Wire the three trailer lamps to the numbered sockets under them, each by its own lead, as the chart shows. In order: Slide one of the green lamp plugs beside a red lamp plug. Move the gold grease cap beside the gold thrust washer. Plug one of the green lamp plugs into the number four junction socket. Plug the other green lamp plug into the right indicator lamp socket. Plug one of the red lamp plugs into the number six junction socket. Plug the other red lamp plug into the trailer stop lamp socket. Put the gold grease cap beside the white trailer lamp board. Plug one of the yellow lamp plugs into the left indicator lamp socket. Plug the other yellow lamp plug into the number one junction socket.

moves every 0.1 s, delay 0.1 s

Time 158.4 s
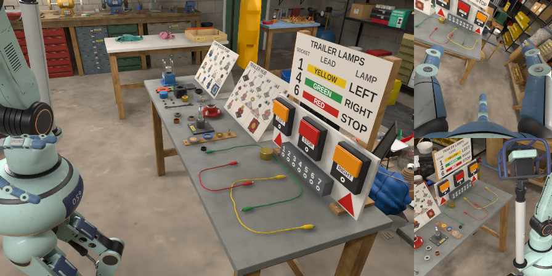C530 R414592380593532520519507402143t500418647i571541647m429541647e371514432

hold
B505501500
B517504500
B532507500
B544510500
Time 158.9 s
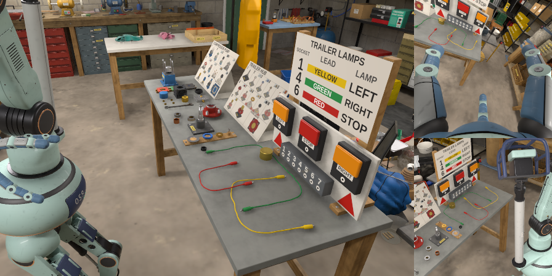C530 R420592381593532520519507402143t500418647i571541647m429541647e378514433

B550511500
B549510500
B539508500
B525506500
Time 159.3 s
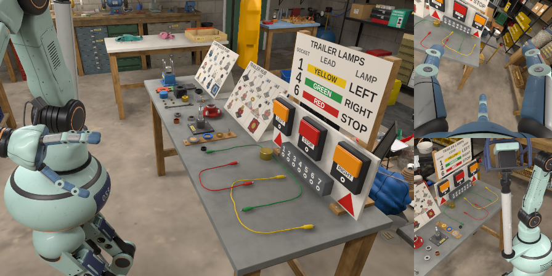C530 R443592386593532520519507402143t500418647i571541647m429541647e399514437

hold
hold
hold
hold
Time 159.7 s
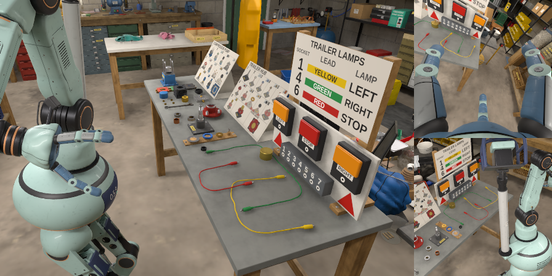C530 R443592386593532520519507402143t500418647i571541647m429541647e401514438

hold
hold
hold
R500500501501500501500t500501500i499500500m501500500
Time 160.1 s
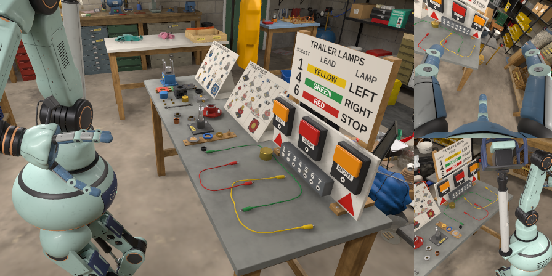C530 R444592386593532520519507402143t500418647i571541647m429541647e401514438

R503502506504499507500t500512500i490494500m510494500
R507506515508498514500
R514513530512496521500t500511500i491495500m509495500
R520520542515494526500t500507499i491495499m509495499
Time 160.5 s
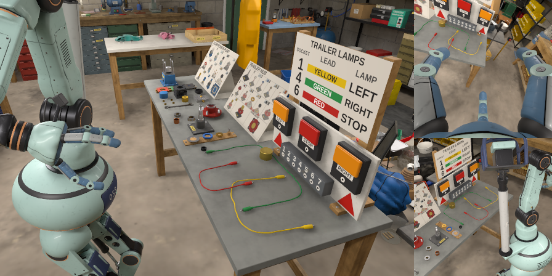C530 R447596393584547528519522404125t500430647i561535647m439535647e404512445

R523523548515492526500t500506500i491495500m509495500
R523523549512490525500t500505500i491495500m509495500
R523523549509489524500t500506500i490494500m510494500
R523523550506487523500t500507500i490494500m510494500
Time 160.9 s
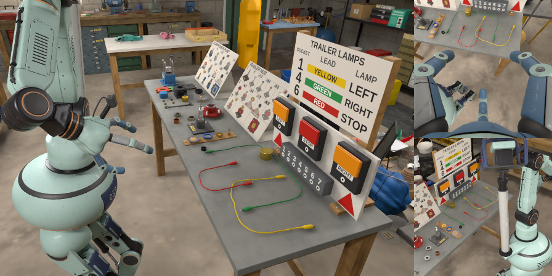C530 R457606415556568548519546413105t500437647i551529647m449529647e406512454

R524524551504485522500t500508500i490494500m510494500
R524524550502484521500t500508500i490494500m510494500
R524525550499483520500t500508500i490494500m510494500
R524525551497483518500t500508500i490494500m510494500
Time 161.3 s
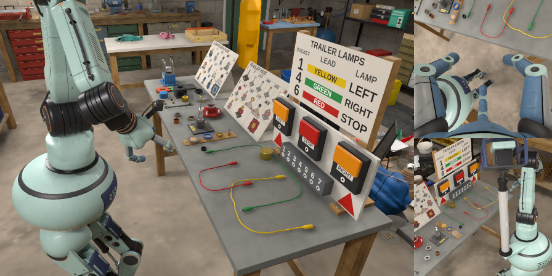C530 R466618438518579558522555419080t500447647i539522647m461522647e411512454

R524524552494484515500t500508500i489494500m511494500
R524525552492484513500t500511500i489494500m511494500
R523525552491485511500t500512500i489494500m511494500
R523526552490487509500t500512500i490494500m510494500
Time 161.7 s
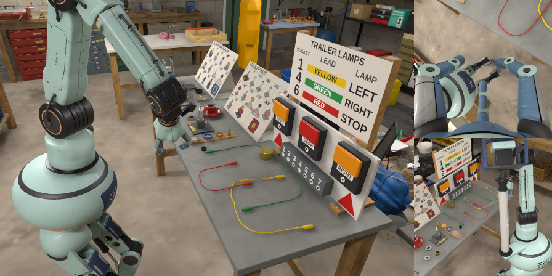C530 R475629460487586548530550419053t500459647i527516647m473516647e423516454

R523526553489489506500t500512500i495497500m505497500
R523526553489490504500t500513500i496498500m504497500
R522526553488492502500t500507500i498499499m502499499
R522527552488494499500t500506498i490494496m510494496
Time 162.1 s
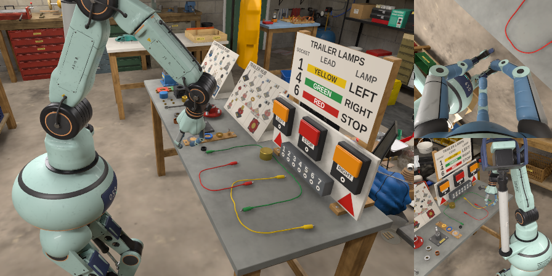C530 R485641483474592528539537416034t500473647i521512647m479512647e438522463

R521527551489496497500t500504500i499499500m501500500
R521528552490498496500t500506498i494496498m506496498
R521528551491500494500t500510496i490494495m510494495
R520529550492502492500t500500501i503502501m497502501
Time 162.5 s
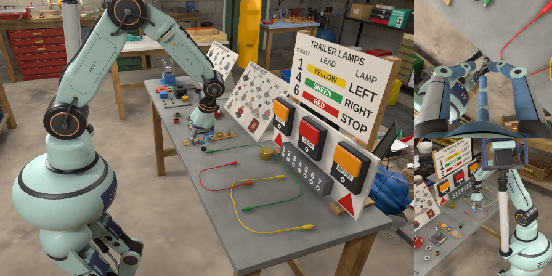C530 R494653505478597511545520413019t500480645i514508644m486508644e449530476

R520531550493504491500t500498502
R519532548494505490500
R517530542495506490500
R513526534497507491500
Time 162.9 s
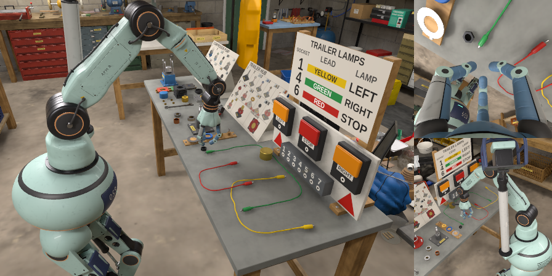C530 R503666525492600502540505409029t500478647i519511646m481511646e455541491

R509522522498507493500
R505517511499506495500
R502509505500503497500
R500503501500501498500
